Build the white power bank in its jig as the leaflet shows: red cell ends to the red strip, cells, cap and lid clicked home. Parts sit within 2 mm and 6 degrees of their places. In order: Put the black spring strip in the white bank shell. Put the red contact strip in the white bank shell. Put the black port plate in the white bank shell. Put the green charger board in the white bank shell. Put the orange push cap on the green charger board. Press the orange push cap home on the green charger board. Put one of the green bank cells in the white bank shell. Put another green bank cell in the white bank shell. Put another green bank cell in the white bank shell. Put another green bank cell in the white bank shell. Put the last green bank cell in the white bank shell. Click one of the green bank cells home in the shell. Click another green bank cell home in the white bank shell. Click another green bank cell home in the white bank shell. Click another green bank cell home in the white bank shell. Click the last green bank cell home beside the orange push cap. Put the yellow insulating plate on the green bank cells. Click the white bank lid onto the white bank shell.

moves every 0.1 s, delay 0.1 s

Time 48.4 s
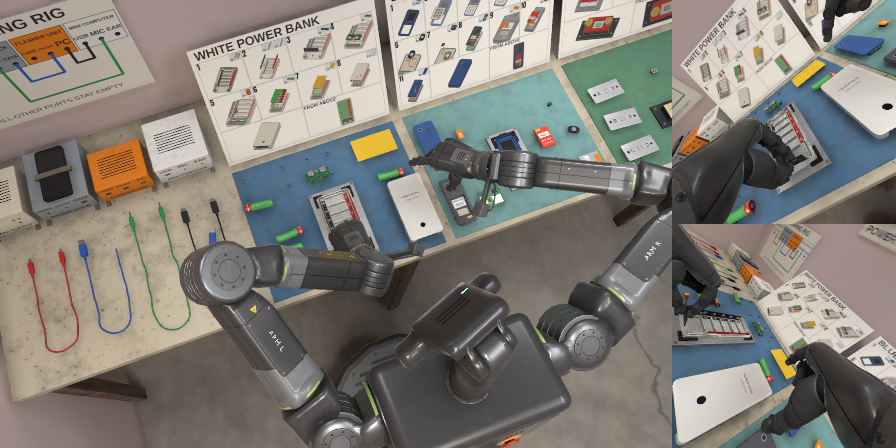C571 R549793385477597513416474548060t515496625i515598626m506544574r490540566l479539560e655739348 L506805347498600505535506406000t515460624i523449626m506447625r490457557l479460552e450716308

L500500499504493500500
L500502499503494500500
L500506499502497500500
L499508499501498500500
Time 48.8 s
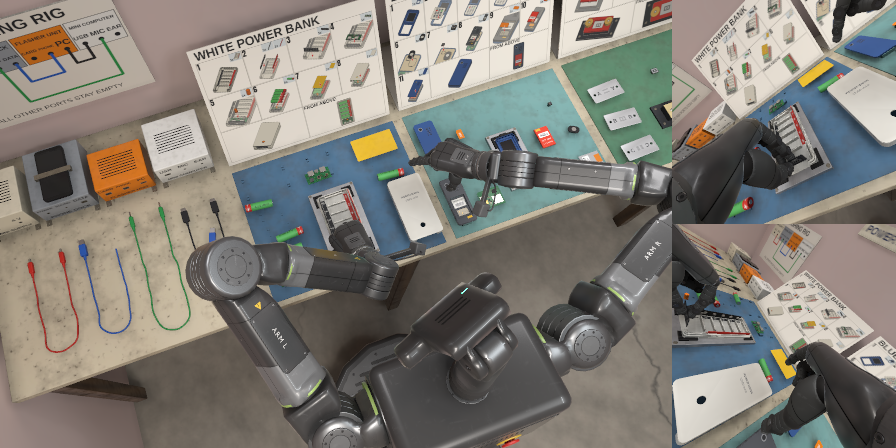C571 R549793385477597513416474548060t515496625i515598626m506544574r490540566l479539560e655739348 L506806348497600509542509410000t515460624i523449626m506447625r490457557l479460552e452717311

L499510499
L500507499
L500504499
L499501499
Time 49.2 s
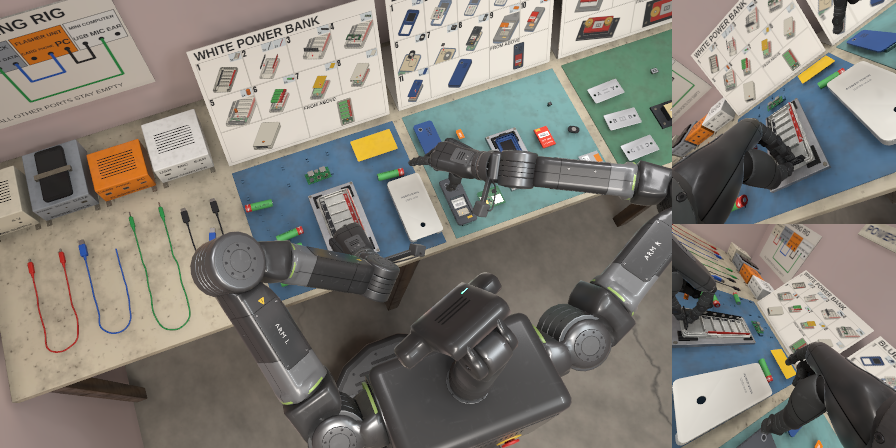C571 R549793385477597513416474548060t515496625i515598626m506544574r490540566l479539560e655739348 L506809348497600509543509410000t515460624i523449626m506447625r490457557l479460552e453720313

hold
hold
hold
Lt501495499i499503499m500502499l500500501
L500500499t500501500i500501500m500501500l500500501
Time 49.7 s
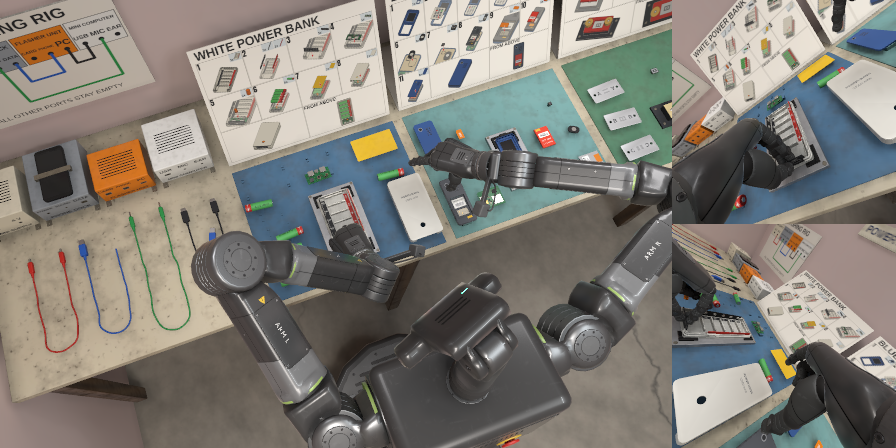C571 R549793385477597513416474548060t515496625i515598626m506544574r490540566l479539560e655739348 L506810348497600509543509410000t515460624i523449626m506447625r490457557l479460552e453720313

Li500499500m500499500l501500500
L500499499t500501500i500498500m500498500l501500500
L499496499t500502500i500497500m500497500
L499493499t500503500i500497500m500497500
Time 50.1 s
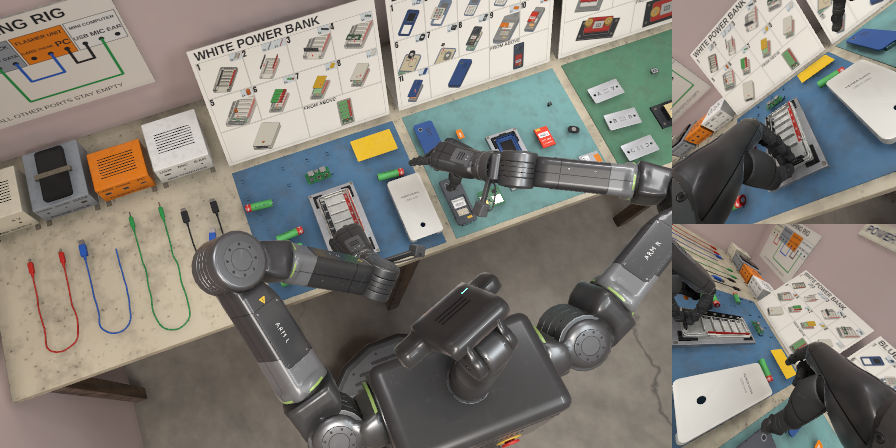C571 R549793385477597513416474548060t515496625i515598626m506544574r490540566l479539560e655739348 L506810348497600509543509410001t515462624i523447626m506445625r490457557l479460553e453720313

L499488499t500508500i500489500m500493500r500501502l500500502
L499485500500499500500t500506500i500491499m500493500r500503504l500500503e500488493
L499486501500498500500r500502506l500501503
L499490501r500501504l500500502
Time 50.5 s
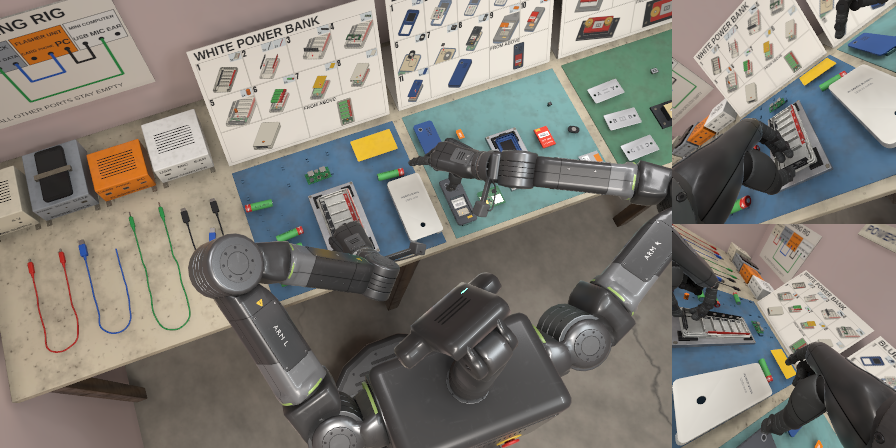C571 R549793385477597513416474548060t515496625i515598626m506544574r490540566l479539560e655738348 L505805348497600509544509411016t515469624i523438625m506438625r490459559l479461555e453716310

Ll500500502
Lr500500502
Lr500500502l501500502
L499499499r500500502
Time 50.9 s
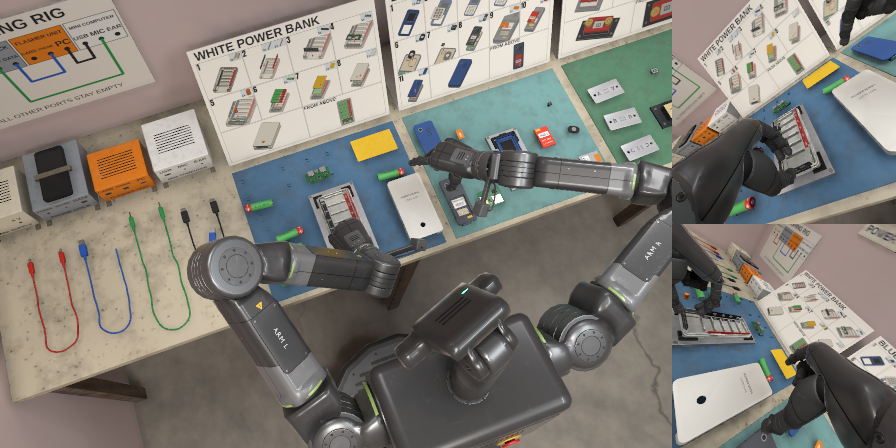C571 R549793385477597513416474548060t515496625i515598626m506544574r490540566l479539560e655738348 L505804348497600509545509411017t515469624i523437625m506437625r490460564l479461558e453715310

Lr500500502l501500502
Lr500500502
Ll500500501
Lt500505501i500494502m499503498
Lt500518503i498480504m499515486
Lt500532501i497467501m499520468
Lt500536498i494466497m500513460
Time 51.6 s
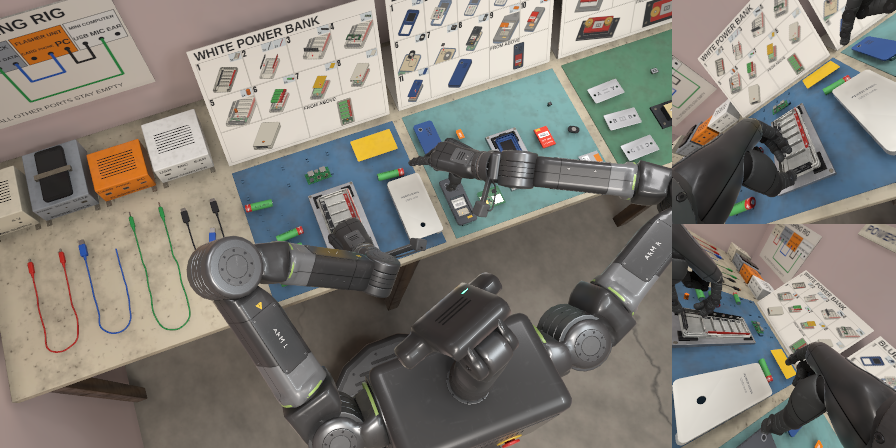C571 R549793385477597513416474548060t515496625i515598626m506544574r490540566l479539560e655738348 L505804348497600509545509411030t515480626i523423629m506447616r490460566l479461559e453715310

Lt500527496i494477495m500503467
Li495489497m501500482
Lm501501492
hold
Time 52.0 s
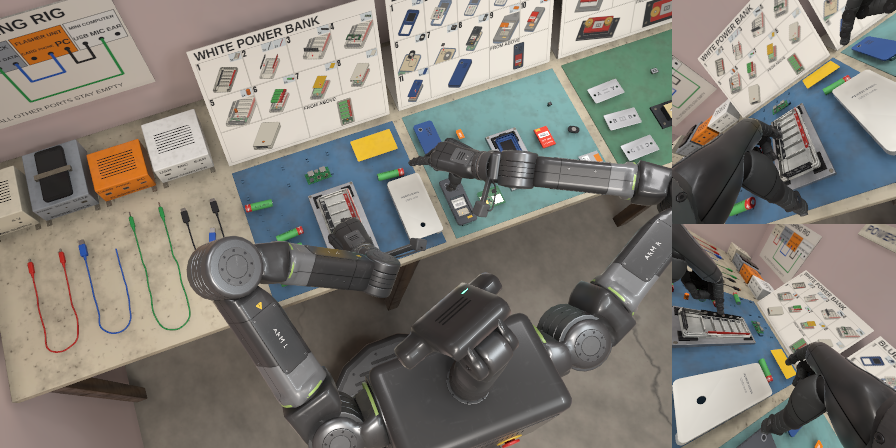C571 R549793385477597513416474548060t515496625i515598626m506544574r490540566l479539560e655738348 L505804348497600509545509411071t514512623i516395624m506456576r490460566l479461559e453715310

Lt501498501i500507502
L499499500500498499500t501492502i500513502m500500499
L498499503500496499500t500489501i499516497
L495499509500491500500t500487501i500512495
